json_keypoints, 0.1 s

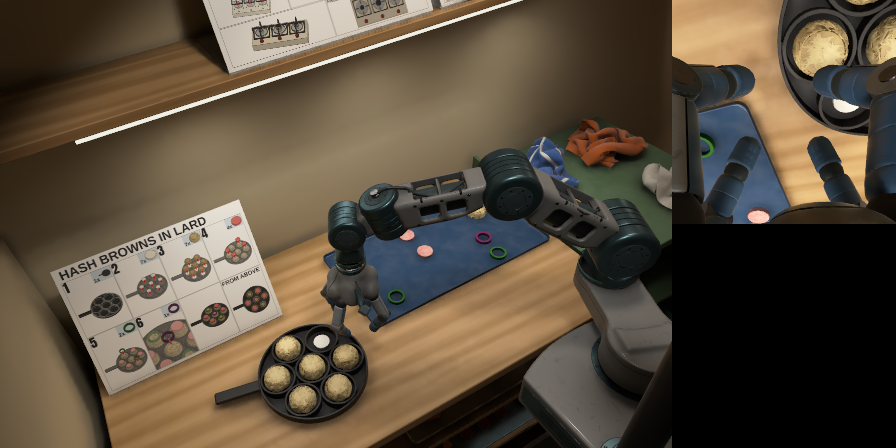R 442 380 111, 0 0 -100, 87 50 0, 65, tips 0 -42 158, 42 0 158, 0 42 158, -42 0 157. Base. Camera -227 685 1024, 69 -30 -66, -47 -88 -9
{"arm": {"points": [441.6, 379.6, 230.7, 405.1, 358.7, 110.6, 478.8, 401.2, 110.9], "thumb": [0.0, -42.1, 157.6], "index": [41.9, 0.0, 157.5], "middle": [0.0, 42.0, 157.7], "ring": [-41.9, 0.0, 157.3]}, "base": [0.0, 0.0, 0.000]}

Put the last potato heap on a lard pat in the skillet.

{"arm": {"points": [462.6, 332.4, 239.5, 425.8, 311.6, 119.5, 499.7, 353.5, 119.6], "thumb": [0.0, -42.2, 157.6], "index": [41.6, 0.0, 157.4], "middle": [0.0, 42.5, 157.6], "ring": [-42.0, 0.0, 157.2]}}
